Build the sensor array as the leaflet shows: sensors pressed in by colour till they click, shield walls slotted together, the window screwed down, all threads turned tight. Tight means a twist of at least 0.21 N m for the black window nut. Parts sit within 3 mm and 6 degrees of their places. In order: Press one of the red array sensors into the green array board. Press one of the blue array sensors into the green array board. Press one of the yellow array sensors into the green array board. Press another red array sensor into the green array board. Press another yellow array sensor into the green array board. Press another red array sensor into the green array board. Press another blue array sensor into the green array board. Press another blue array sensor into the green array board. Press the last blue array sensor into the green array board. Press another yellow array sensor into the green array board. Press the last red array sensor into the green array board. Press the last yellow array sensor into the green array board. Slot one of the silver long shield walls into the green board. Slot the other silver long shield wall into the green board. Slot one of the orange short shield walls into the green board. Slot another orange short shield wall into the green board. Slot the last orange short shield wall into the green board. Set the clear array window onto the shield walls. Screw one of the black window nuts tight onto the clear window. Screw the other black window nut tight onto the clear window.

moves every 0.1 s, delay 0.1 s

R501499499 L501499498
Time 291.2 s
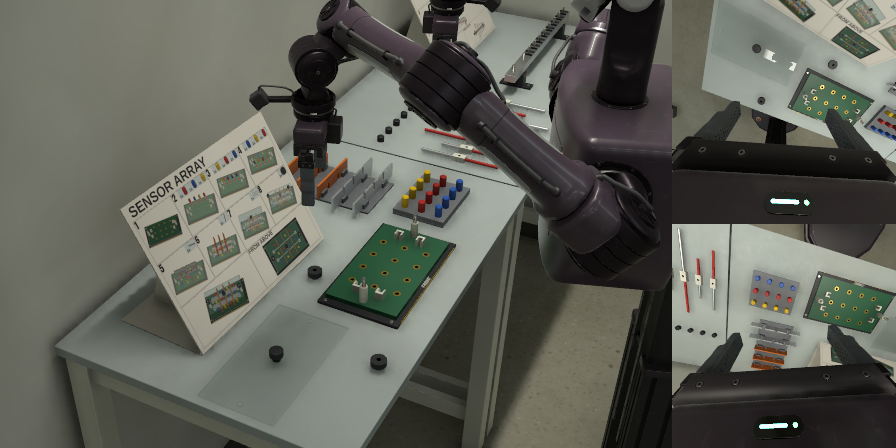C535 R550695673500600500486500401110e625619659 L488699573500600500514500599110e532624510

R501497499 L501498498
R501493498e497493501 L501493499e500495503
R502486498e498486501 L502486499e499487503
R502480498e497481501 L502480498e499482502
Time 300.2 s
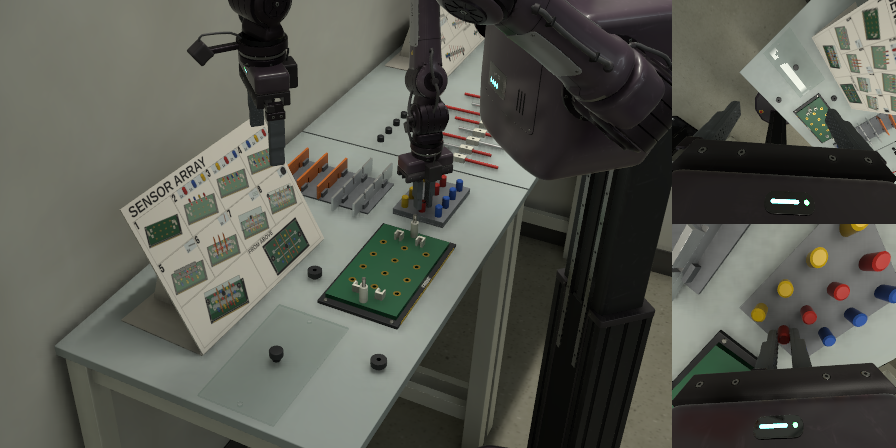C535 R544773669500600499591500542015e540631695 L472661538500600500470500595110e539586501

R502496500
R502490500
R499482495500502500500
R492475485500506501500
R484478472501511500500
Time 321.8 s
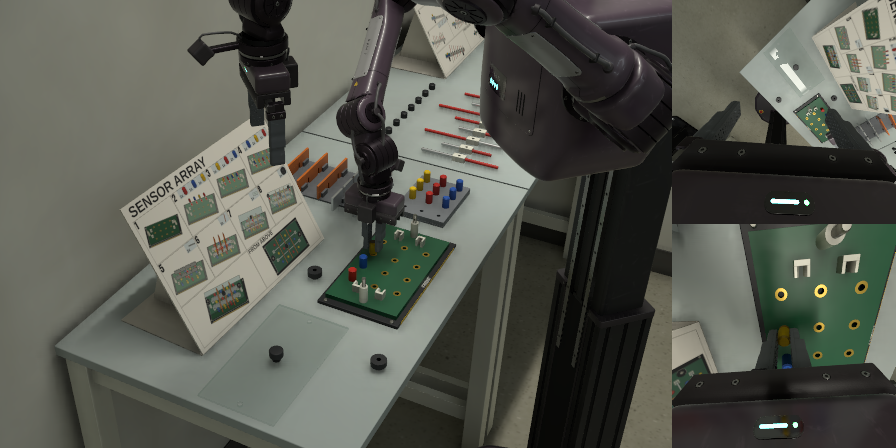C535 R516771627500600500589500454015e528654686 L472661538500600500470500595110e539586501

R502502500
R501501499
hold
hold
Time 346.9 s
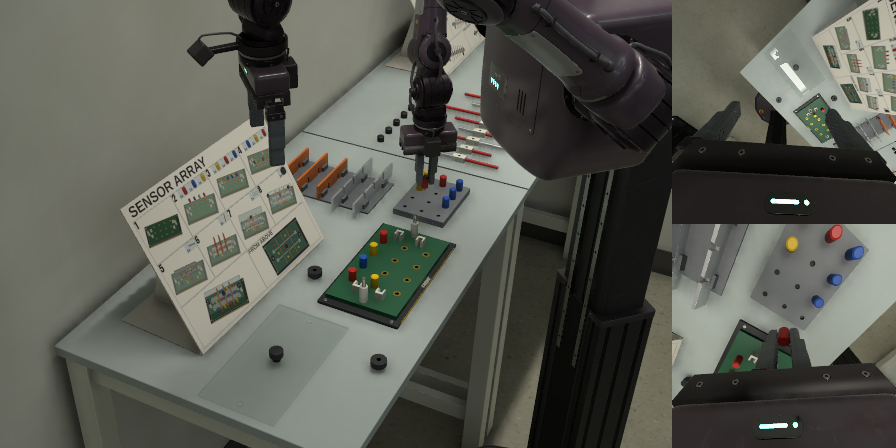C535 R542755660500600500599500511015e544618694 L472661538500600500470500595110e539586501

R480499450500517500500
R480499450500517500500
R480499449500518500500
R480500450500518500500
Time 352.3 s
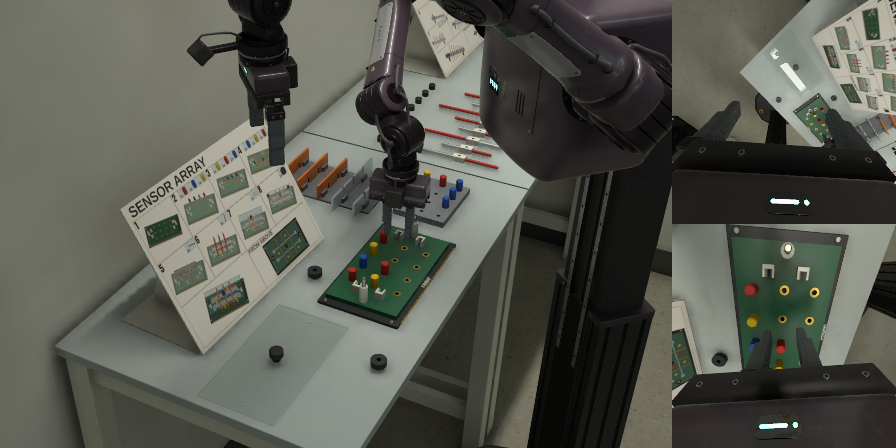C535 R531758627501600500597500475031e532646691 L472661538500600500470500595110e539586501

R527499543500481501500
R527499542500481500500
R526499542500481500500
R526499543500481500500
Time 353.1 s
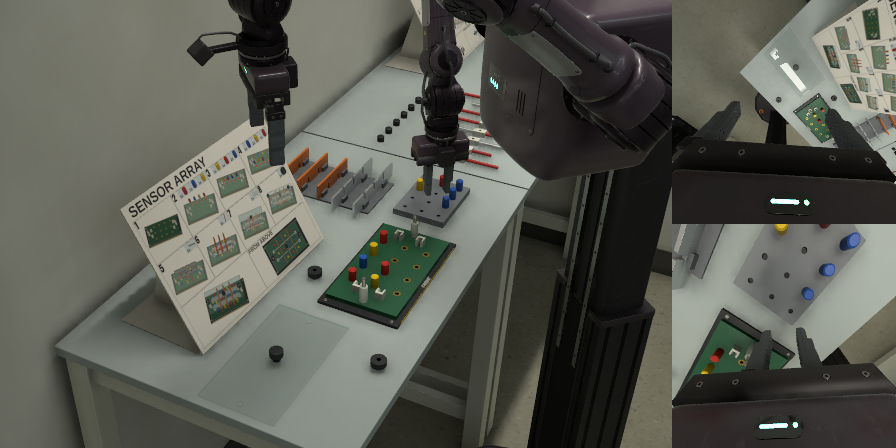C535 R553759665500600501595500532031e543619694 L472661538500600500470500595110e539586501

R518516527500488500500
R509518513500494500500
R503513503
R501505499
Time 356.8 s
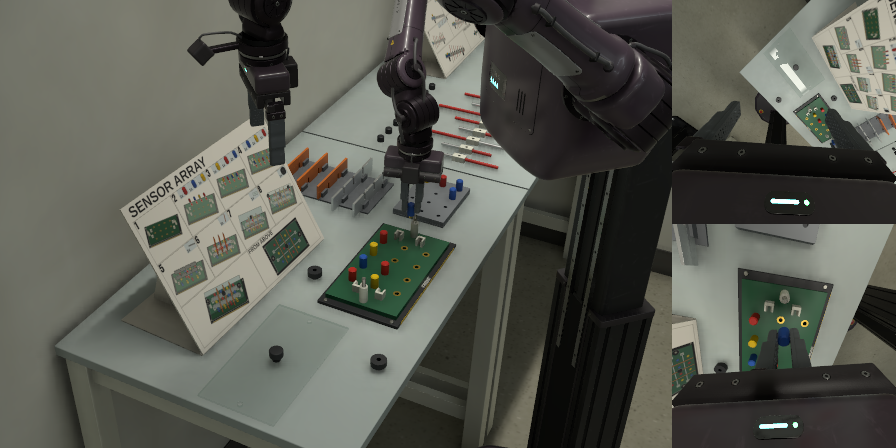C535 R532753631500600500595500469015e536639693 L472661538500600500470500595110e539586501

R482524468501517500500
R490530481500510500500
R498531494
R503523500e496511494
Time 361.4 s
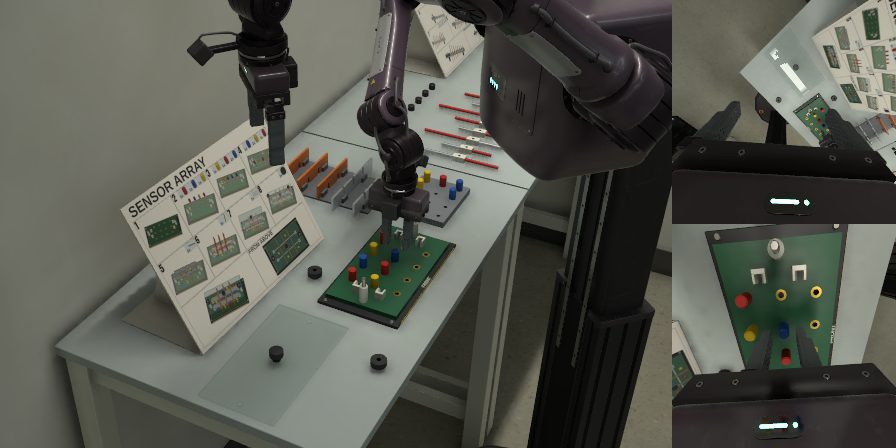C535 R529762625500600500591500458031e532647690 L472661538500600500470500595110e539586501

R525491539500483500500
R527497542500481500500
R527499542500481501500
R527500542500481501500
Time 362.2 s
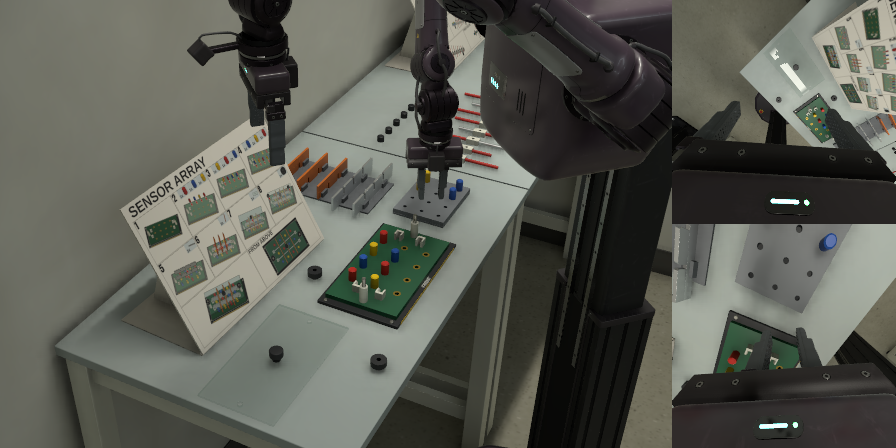C535 R550758661500600500599500512031e543619694 L472661538500600500470500595110e539586501

R526501541500482501500
R525508538500483501500
R521516532500486500500
R512518518500492500500
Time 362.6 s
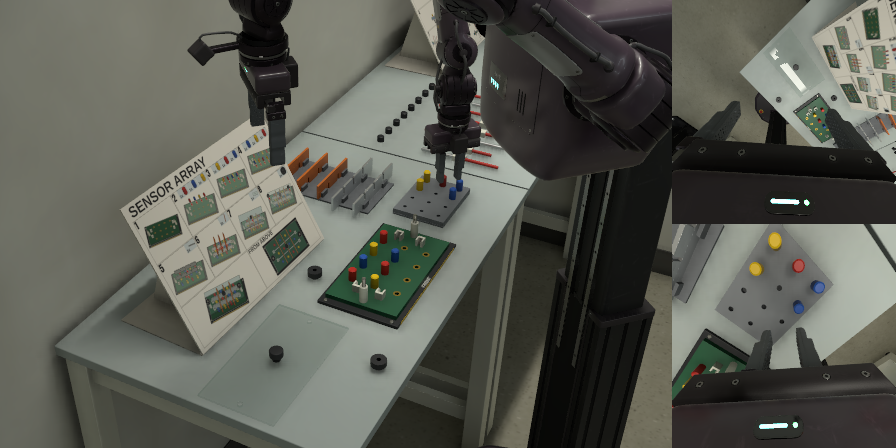C535 R560761678500600500593500537031e542621694 L472661538500600500470500595110e539586501

R505515506500497500500
R502509500501499500500
hold
hold
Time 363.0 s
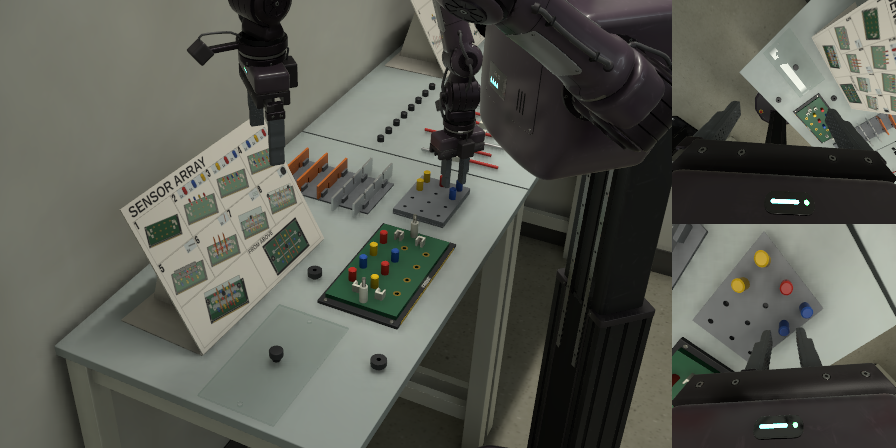C535 R562767682500600500591500542031e541626694 L472661538500600500470500595110e539586501

hold
R501506500
R501513500
R501515499
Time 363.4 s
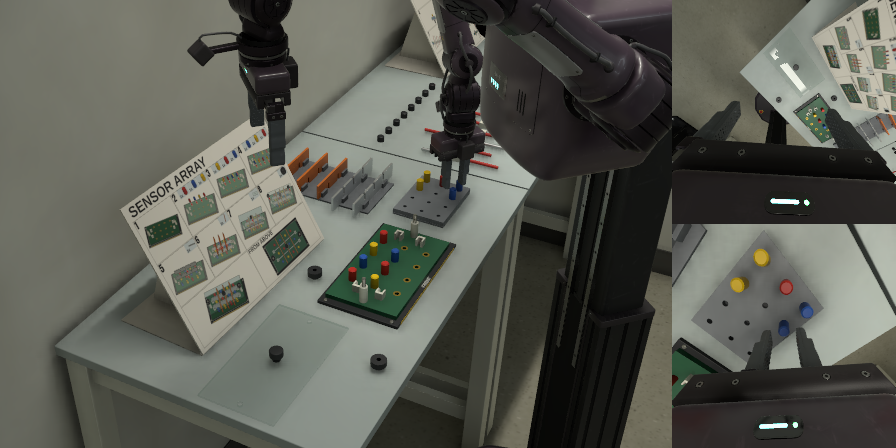C535 R562769682500600500591500542031e541629695 L472661538500600500470500595110e539586501

R501512500
R501507499
hold
hold
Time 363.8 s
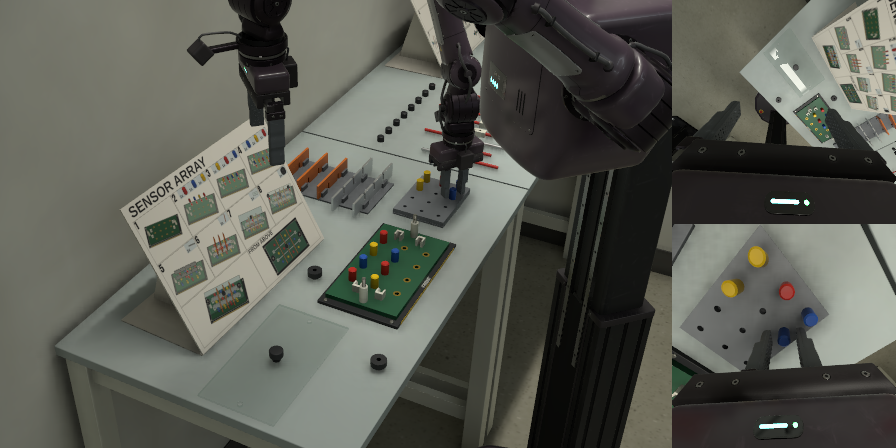C535 R562773682500600500591500542031e540632695 L472661538500600500470500595110e539586501

hold
R501499500500500500470
hold
hold
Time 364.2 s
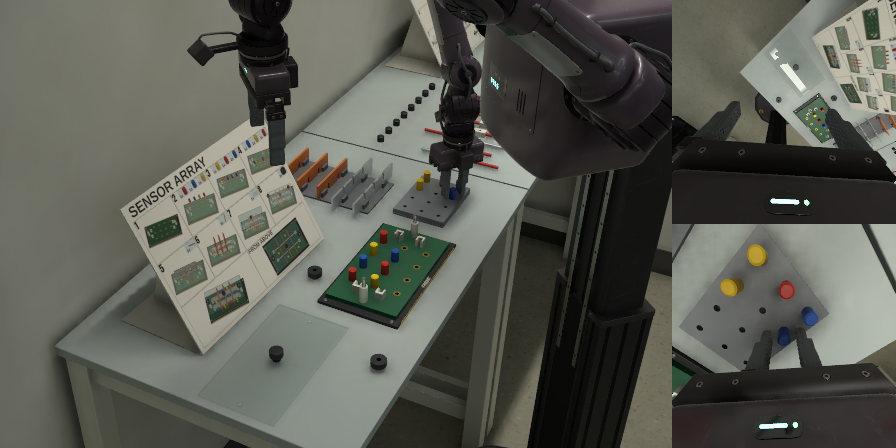C535 R562773682500600500591500542031e540632695 L472661538500600500470500595110e539586501

hold
hold
hold
R502498499
R502494499
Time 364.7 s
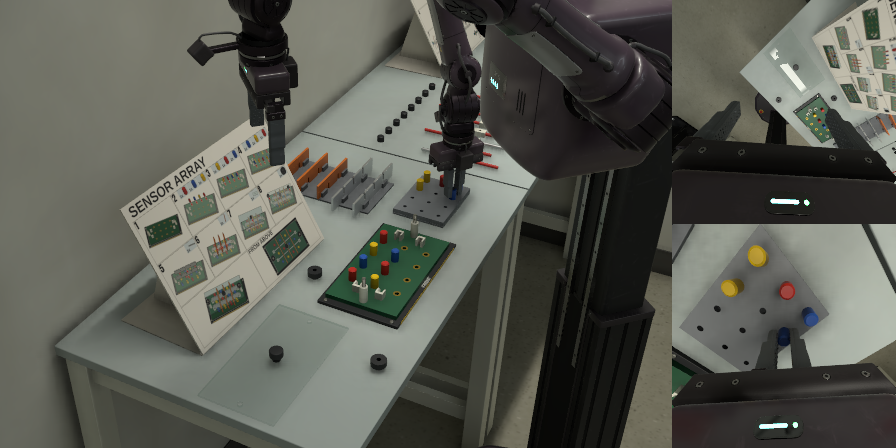C535 R562773682500600500591500542015e540632695 L472661538500600500470500595110e539586501

R501487500
R501476500
R500466498500501500500
R496462489500505500500
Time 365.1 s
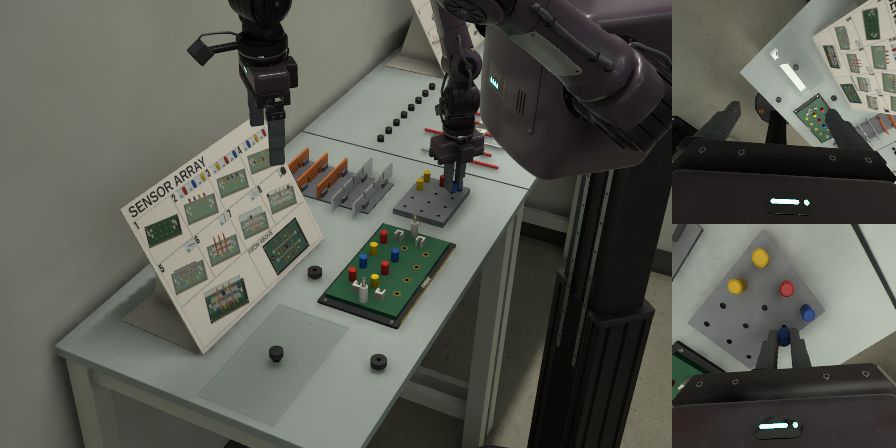C535 R562765682500600501591500542015e541622694 L472661538500600500470500595110e539586501

R490465479499510500500
R482478468499516500500
R477492461500521500500
R475498458500523500500
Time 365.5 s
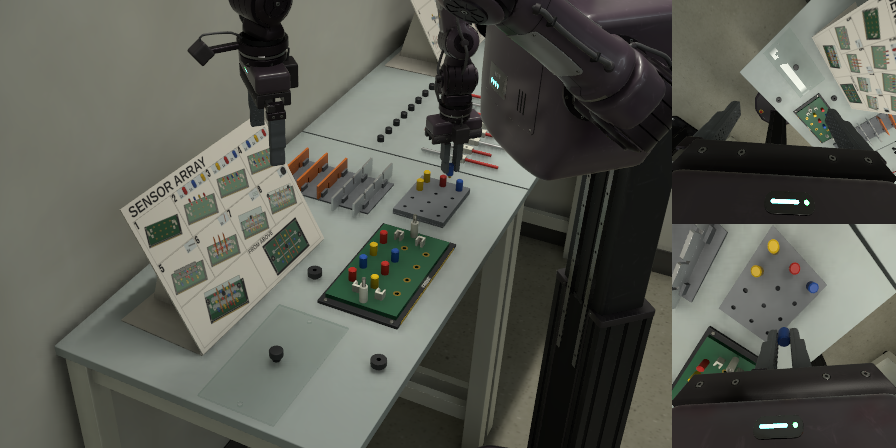C535 R557753673500600500596500528015e543612692 L472661538500600500470500595110e539586501

R475499457500523500500
R475500456500522500500
R475500456500522500500
R475500457500523500500
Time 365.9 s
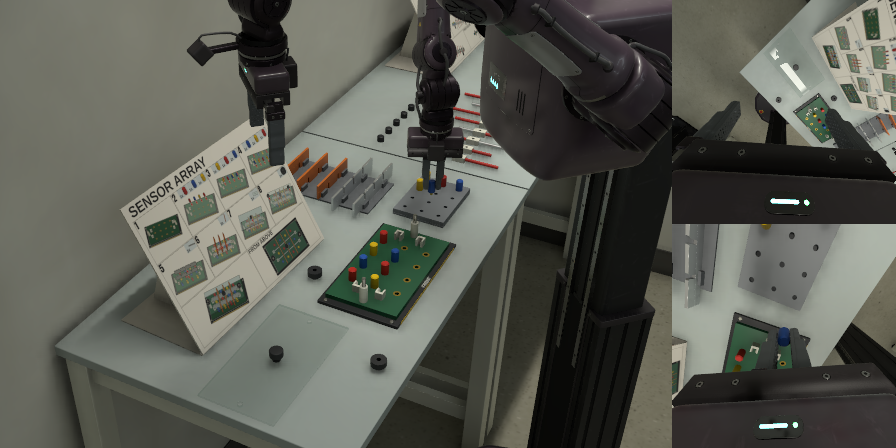C535 R544753652500600500599500490015e543620694 L472661538500600500470500595110e539586501

R476502458500523500500
R479513463500520500500
R483525470500516500500
R492531483500509500500
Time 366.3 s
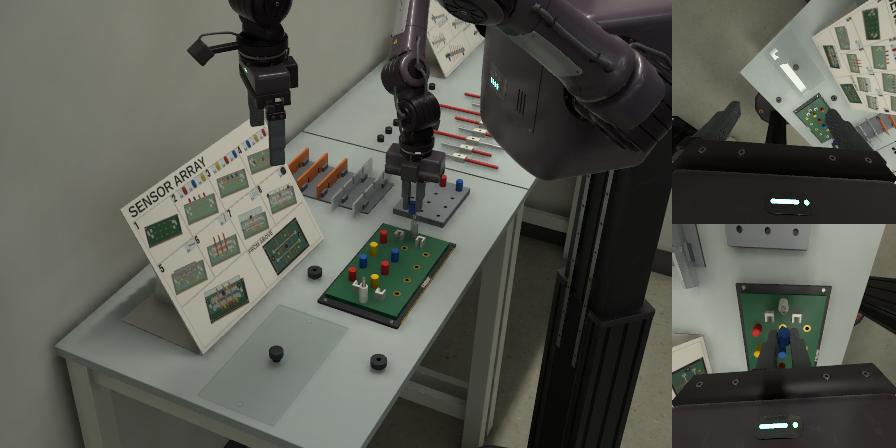C535 R534757635500600500591500459015e536639693 L472661538500600500470500595110e539586501

R499530494
R502521499
R502511500
R502504500
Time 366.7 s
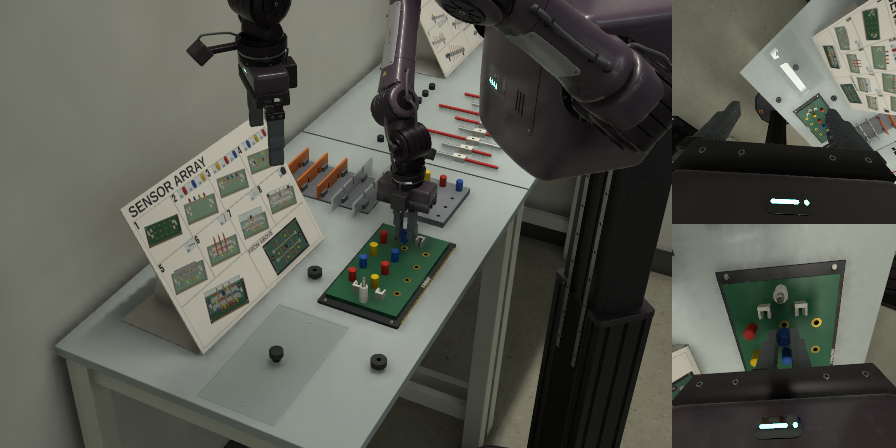C535 R532769632500600500589500455015e534648691 L472661538500600500470500595110e539586501

hold
hold
hold
R501502500500501500500
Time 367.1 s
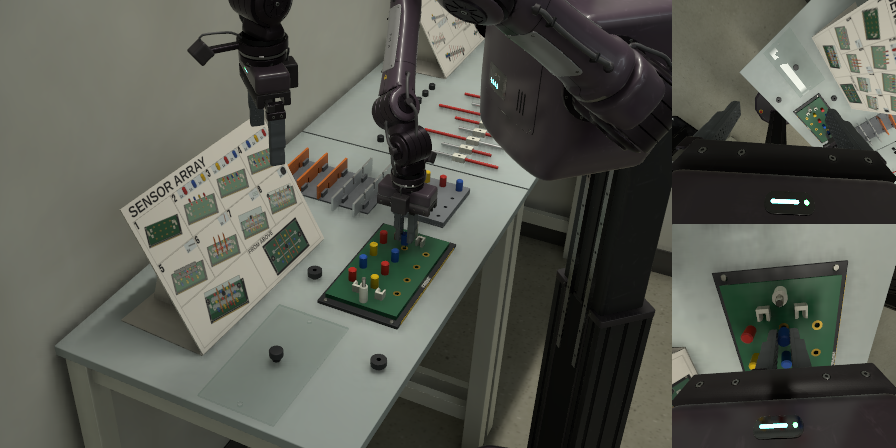C535 R532769632500600500589500455015e534648691 L472661538500600500470500595110e539586501

R502505501
R503504500
R503502499
R501501498
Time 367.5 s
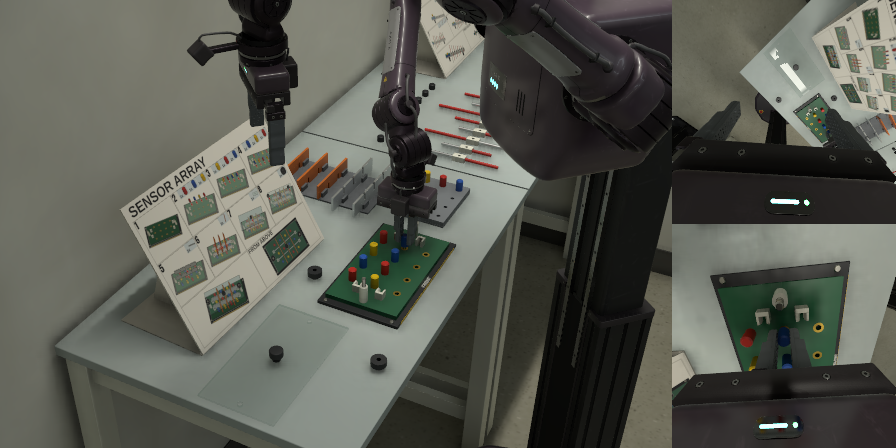C535 R533771633500600500589500454015e534649691 L472661538500600500470500595110e539586501

R499500499
R500500501
R501500502
R501501501
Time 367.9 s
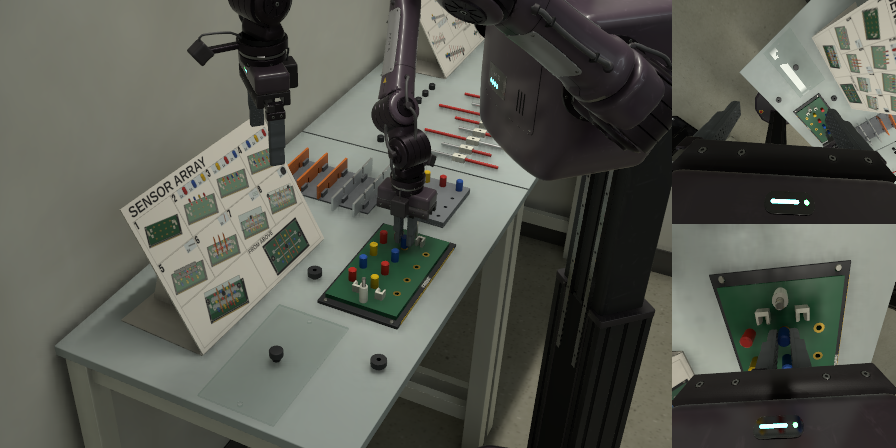C535 R532771633501600500589499454015e534649691 L472661538500600500470500595110e539586501

R501502499
hold
hold
hold
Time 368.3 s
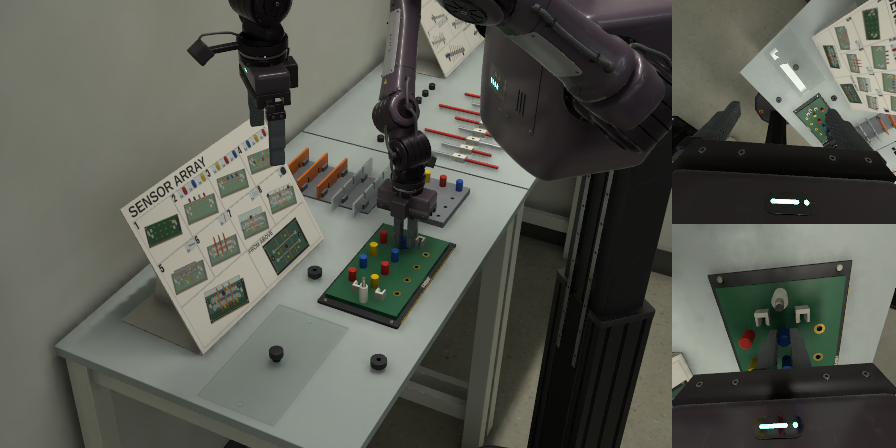C535 R532772633500600500589500454015e533650690 L472661538500600500470500595110e539586501

hold
R501502500
R501505500
R501507500
R501508500
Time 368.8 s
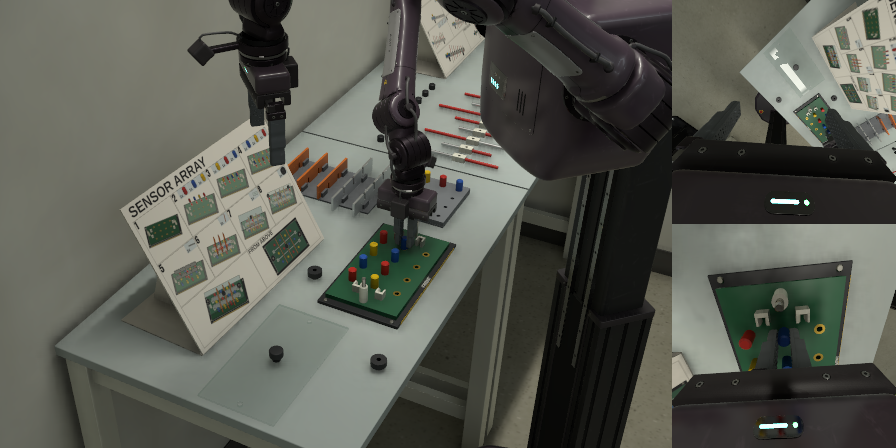C535 R533772633500600500589500454015e533650690 L472661538500600500470500595110e539586501

R501508500
hold
R501504500
R501500500
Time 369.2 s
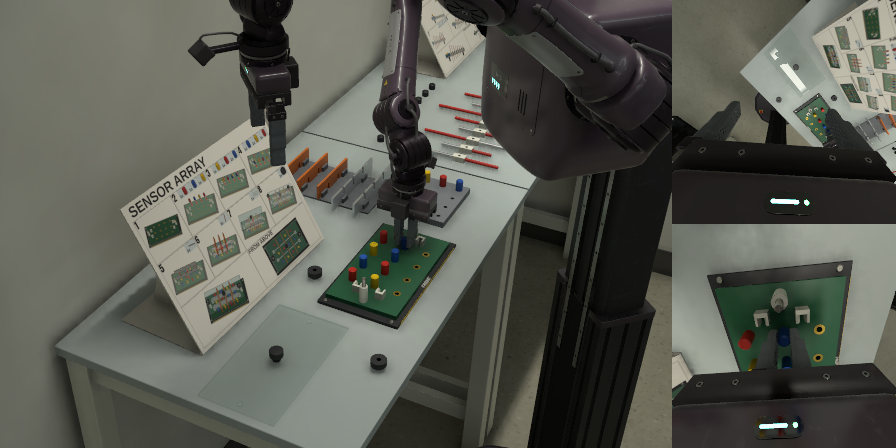C535 R533772633500600500589500454015e533650690 L472661538500600500470500595110e539586502

hold
R501499500
hold
hold
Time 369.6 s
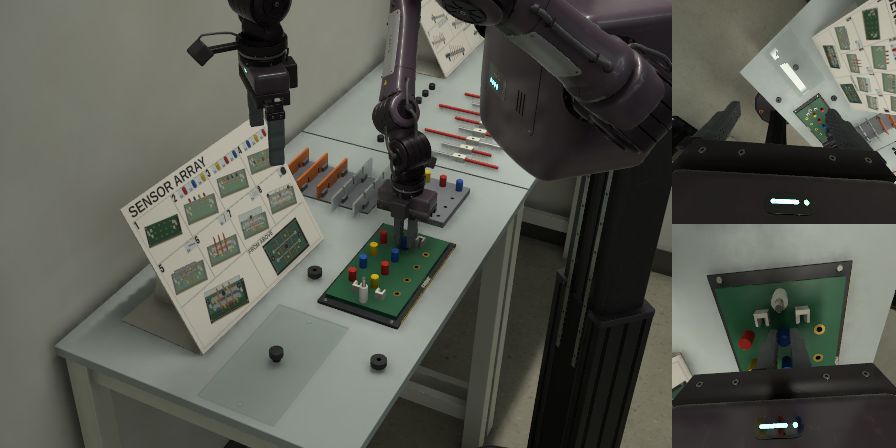C535 R533772633500600500589500454015e533650690 L472661538500600500470500595110e539586501

R501499500500500500516
hold
hold
hold
hold
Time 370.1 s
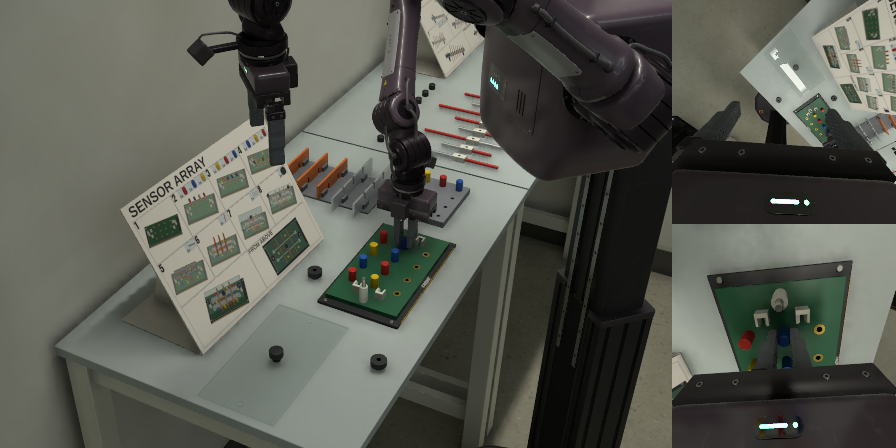C535 R532772633500600500589500454030e533650690 L472661538500600500470500595110e539586501

hold
R501498499
R501487499
R503476501500499501500
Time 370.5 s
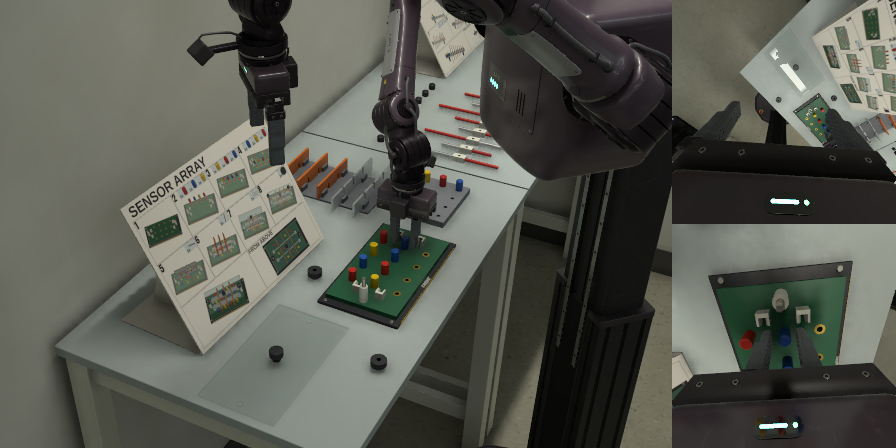C535 R532770633500600500589500454031e534648691 L472661538500600500470500595110e539586501

R510469512500494501500
R517470525500489500500
R524481536500484500500
R528493543500480500500e514461503
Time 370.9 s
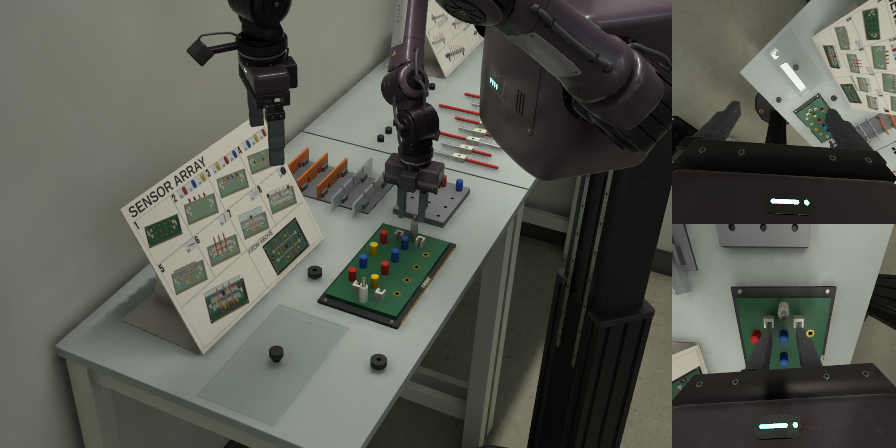C535 R539759643500600500595500468031e539631694 L472661538500600500470500595110e539586501

R529498546500479500500e512467501
R529499547500479500500e508473499
R530500546500478500500
R529500546500478501500
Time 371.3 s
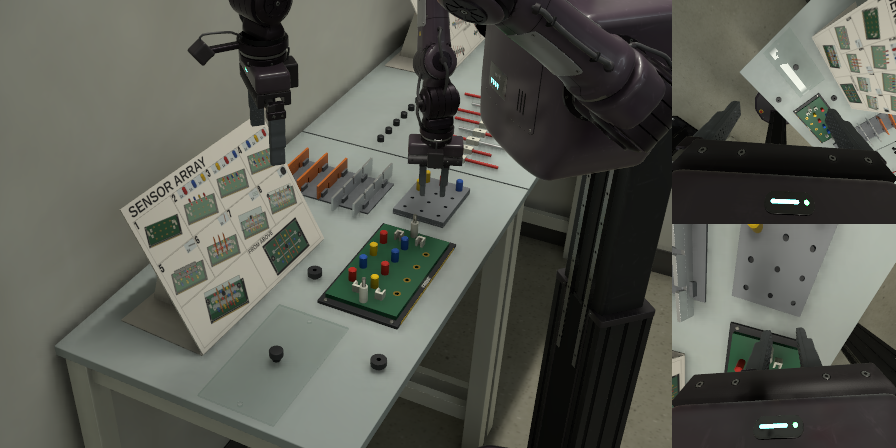C535 R551758664500600500600500500031e543619694 L472661538500600500470500595110e539586501

R529499546500478501500
R529500546500479500500
R528507543500480500500
R525513538500482500500
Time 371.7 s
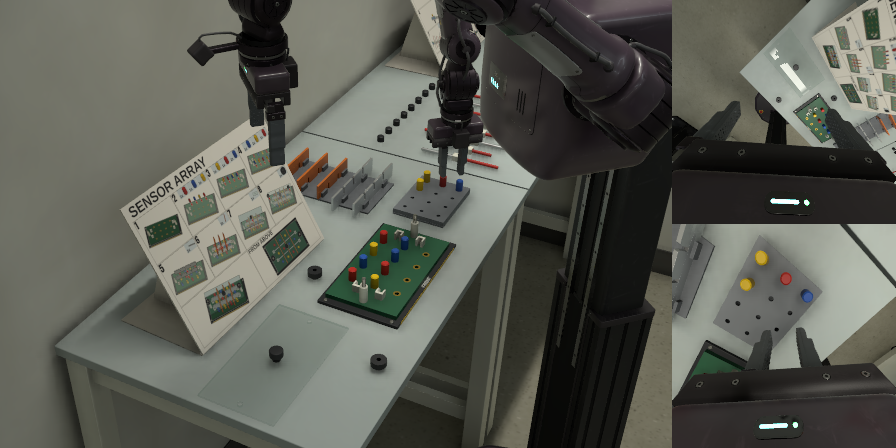C535 R563760684500600500595500532031e541618693 L472661538500600500470500595110e539586501

R516517524500489500500
R507517509501496500500
R503511501
hold
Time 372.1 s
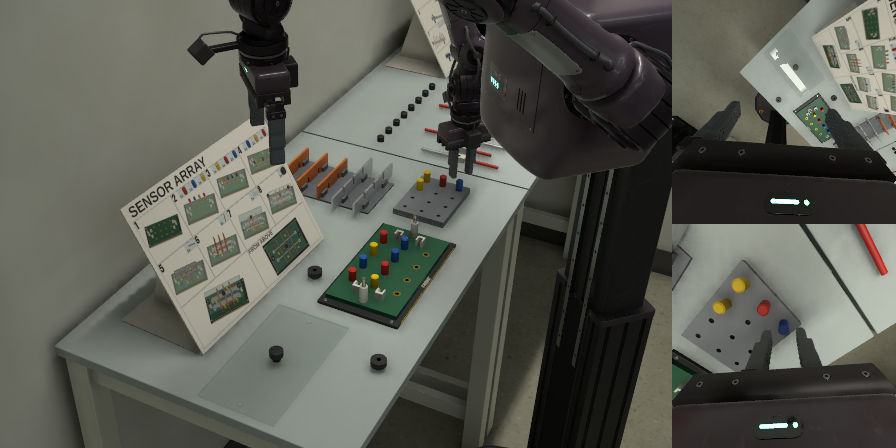C535 R567766691500600500591500542031e541626694 L472661539500600500470500595110e539586501

hold
R501499499
R501501499
R500507499
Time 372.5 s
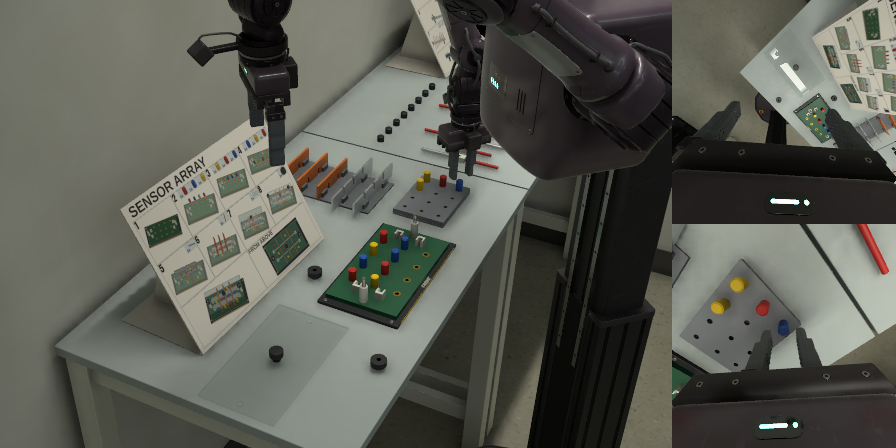C535 R567767691500600500591500542031e541627694 L472661538500600500470500595110e539586501

R500513500
R501514500
R501512499
R501507498
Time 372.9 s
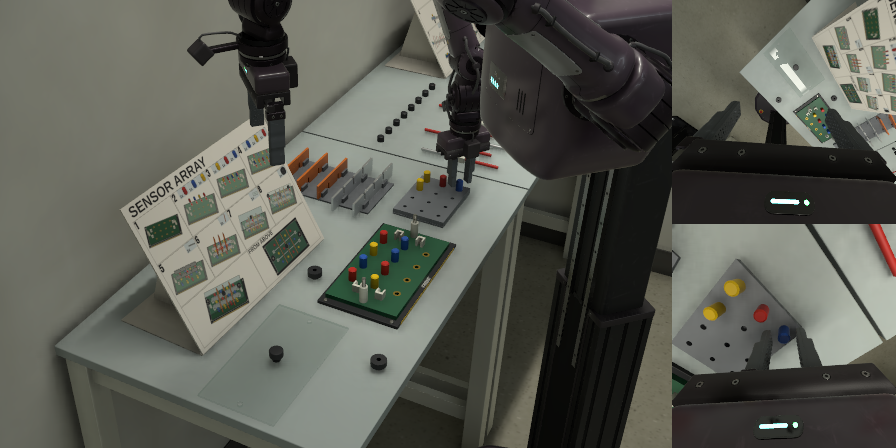C535 R567773691500600500591500542031e540632695 L472661538500600500470500595110e539586501

hold
hold
hold
R502499500500500500470
hold
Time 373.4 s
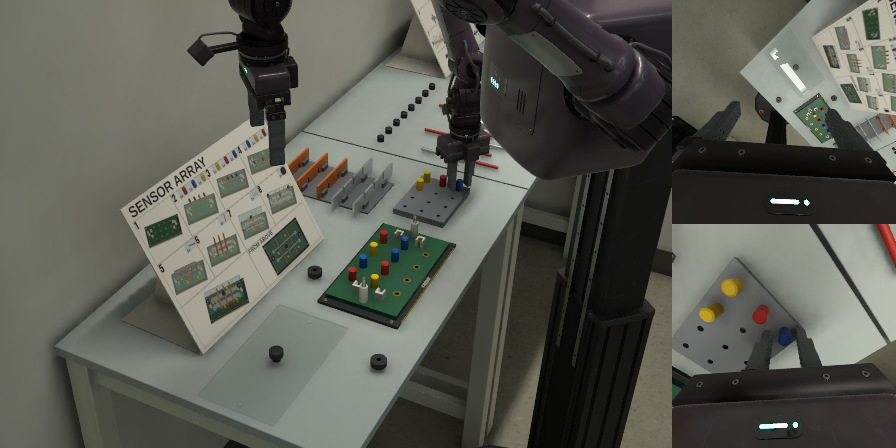C535 R567773691500600500591500542031e540633695 L472661538500600500470500595110e539586501

hold
hold
hold
hold
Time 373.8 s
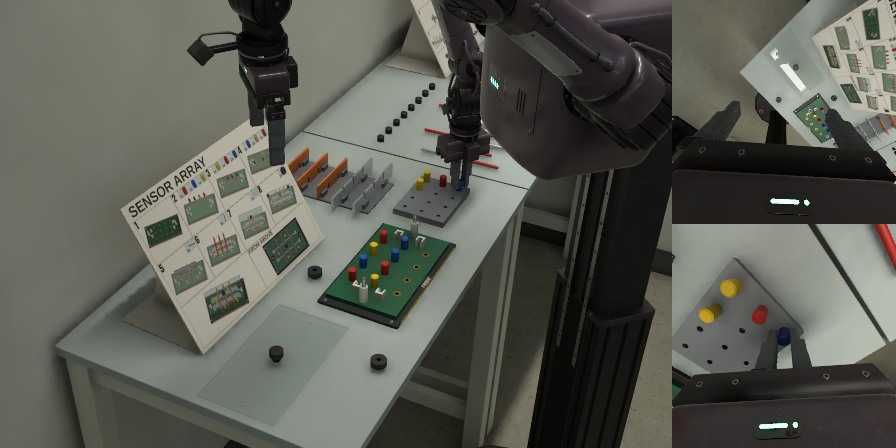C535 R567773691500600500591500542015e540633695 L472661538500600500470500595110e539586501

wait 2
R501496499
R501490499
R499483495500501500500
R495476486500503500500
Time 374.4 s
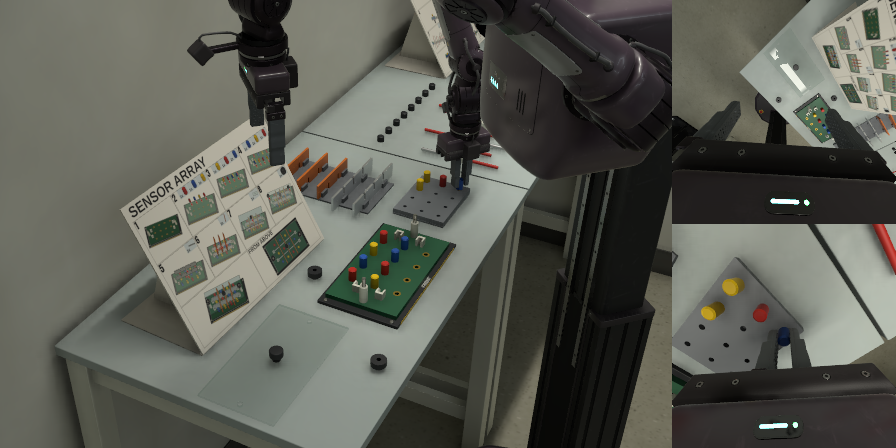C535 R567770690500600500591500541015e540629695 L472661538500600500470500595110e539586501

R490478474500507500500
R485488461500511501500
R482496453500512501500
R480499451500513500500
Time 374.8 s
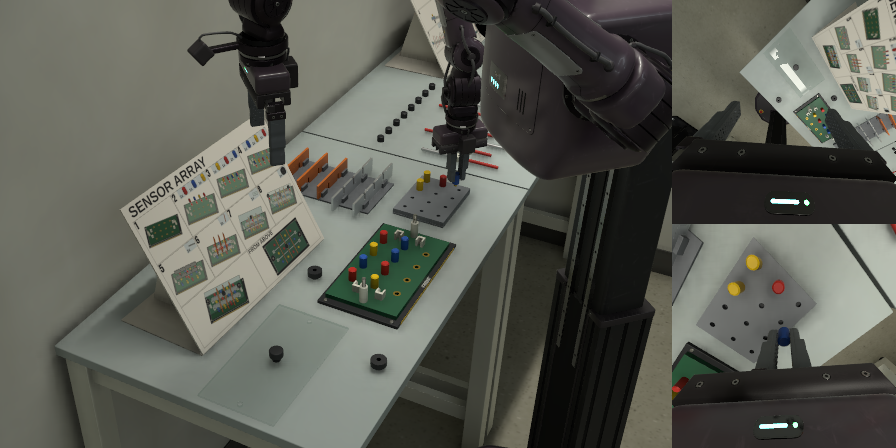C535 R562763680500600500595500532015e541623694 L472661538500600500470500595110e539586501

R481500452499513500500
R481500452499513500500
R481499451500513500500
R481499451500513500500
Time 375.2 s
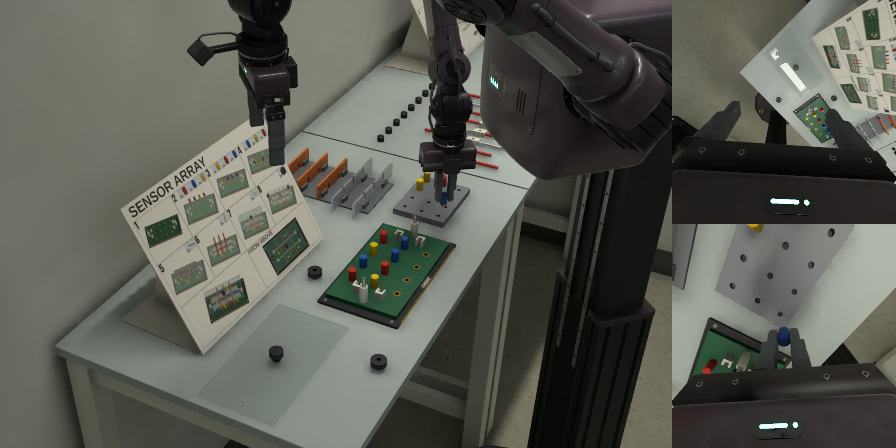C535 R552763656500600500599500510015e540629694 L472661538500600500470500595110e539586501

R481499451500513500500
R481500452500513500500
R481500452500513500500
R481499451500513500500
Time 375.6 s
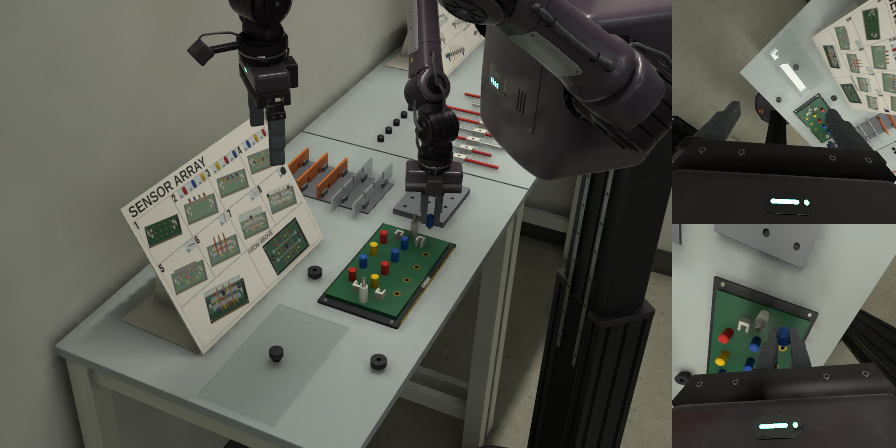C535 R543763635500600500600500490015e536643692 L472661538500600500470500595110e539586501

R481499452500513499500e476545479
R481500452500514499500
R480500452501514500500
R482500452501513500500
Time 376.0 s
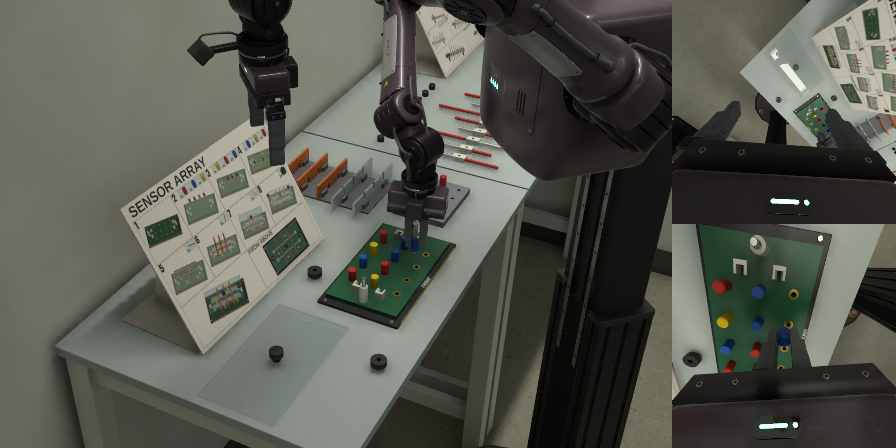C535 R534763613500600499595500470015e525663681 L472661538500600500470500595110e539586501

R484504458501512500500
R488512467501510500500
R492514478500506500500
R498511491
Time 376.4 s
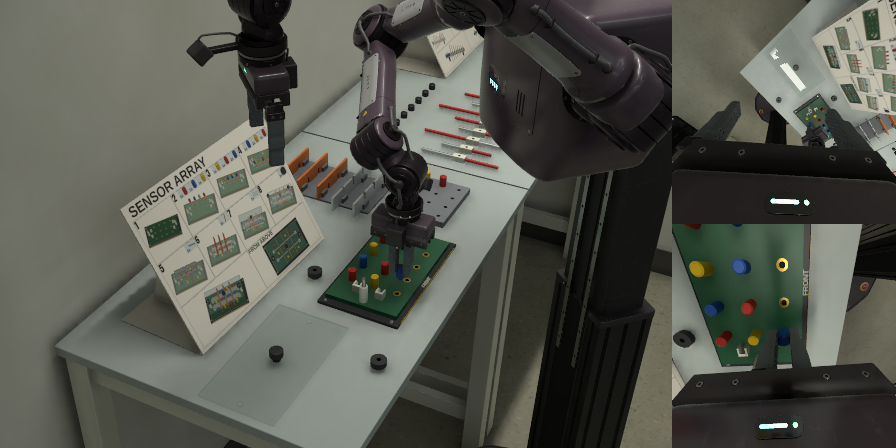C535 R527767596500600500589500455015e519676668 L472661538500600500470500595110e539586501

R501506499
R502503501
hold
hold
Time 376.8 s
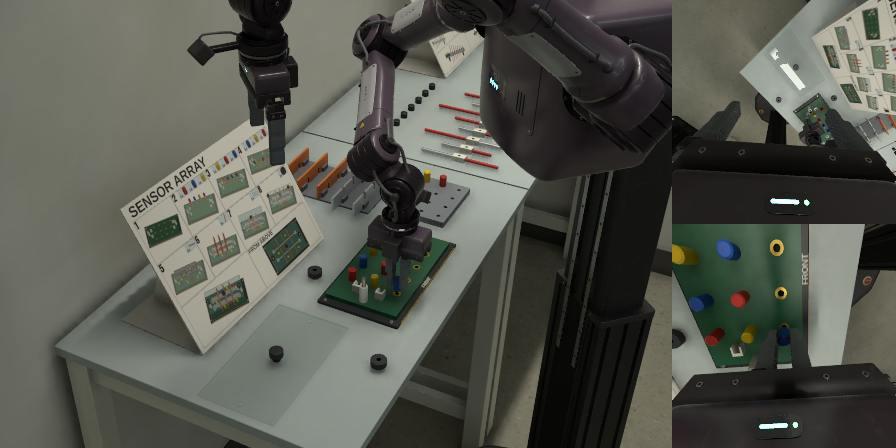C535 R527769595500600500589500455015e520677667 L472661539500600500470500595110e539586501

R501499499
hold
hold
R501502500500501500500
